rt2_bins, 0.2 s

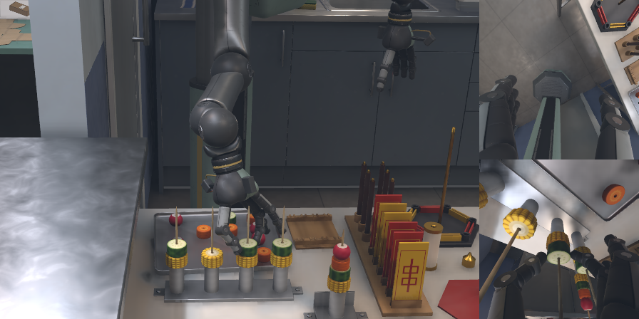R 498 -756 118, 36 -6 -93, 17 99 0, 37, tips 0 -29 144, 23 78 145, 0 26 146, -23 78 145. L 481 -62 280, 0 0 -100, 0 -100 0, 126, tips 0 76 145, 23 -74 147, 0 -74 147, -23 -74 147. Base. Camera 1195 -1807 855, -52 75 -41, 82 57 2

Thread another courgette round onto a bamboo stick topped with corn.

0 128 128 140 128 128 128 168 128 125 128 128 128 128 128 130 128 128 128 128 128 128 128 128 128 128 0 128 128 128 128 128 128 128 128 128 128 128 128 128 128 128
